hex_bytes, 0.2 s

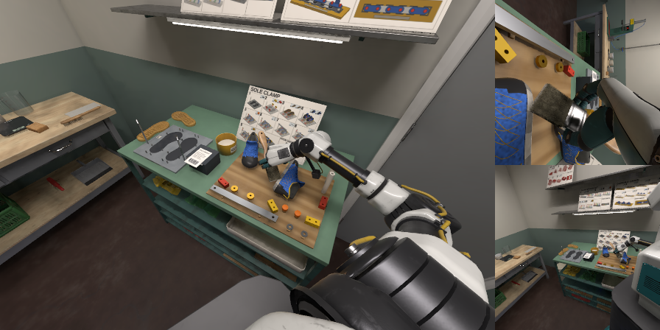R 97 539 542, -19 80 57, -95 -1 -30, 45, tips 16 16 124, 24 76 125, 7 77 125, -10 43 56, -22 42 51. Base. Head -30 45. Camera 670, 0 71 70, 100 0 0

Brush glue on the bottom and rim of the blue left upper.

77271A868800800800AE7800800800800800800800800800800800800800800800800800800800800
